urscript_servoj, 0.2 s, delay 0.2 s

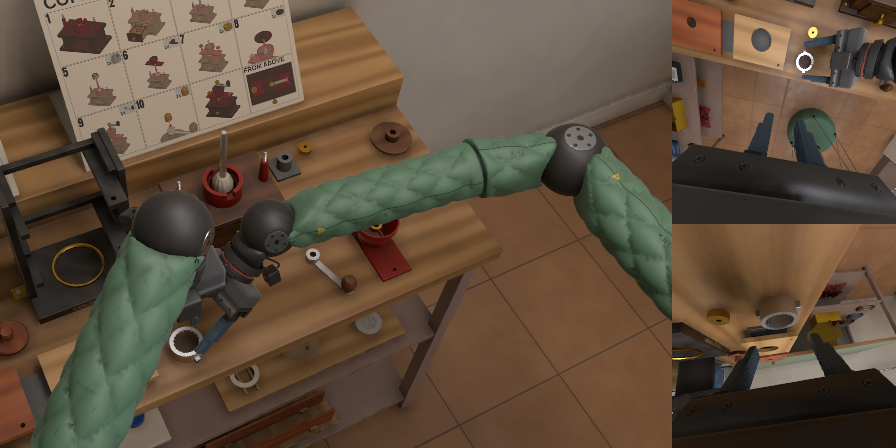R joints 88 -3 -95 86 -68 41 -34, 603 472 847, -26 70 -67, -93 -36 0, 72. L joints 133 87 -107 126 107 -110 48, 508 507 1062, 0 1 -100, 12 -99 -1, 30. Torso joints 512. Camera -17 624 2065, 49 -30 -82, -36 -93 12
servoj([1.5376, -0.0560, -1.6624, 1.5008, -1.1810, 0.7153, -0.5876]) # right
rq_move(89) # right
servoj([2.3191, 1.5167, -1.8602, 2.1910, 1.8640, -1.9152, 0.8422]) # left
rq_move(186) # left
set_torso([0.512])

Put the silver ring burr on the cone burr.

servoj([1.5010, -0.0618, -1.6858, 1.4887, -1.2020, 0.6941, -0.6051]) # right
